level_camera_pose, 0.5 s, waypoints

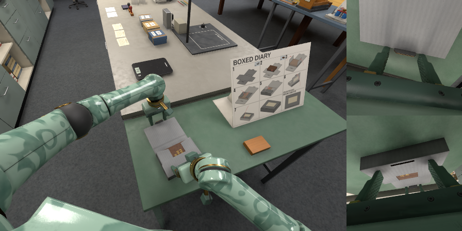R 45 566 250, -27 82 51, -89 0 -46, 90. L -70 591 467, 0 100 0, -88 0 -47, 56. Base. Camera 610, 0 77 64, 100 0 0
R511641313473582551411500454090 L482648367500600500412500453056 B500500500

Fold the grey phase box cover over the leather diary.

R512643313475582551411501454090 L487630359513596476411500454056
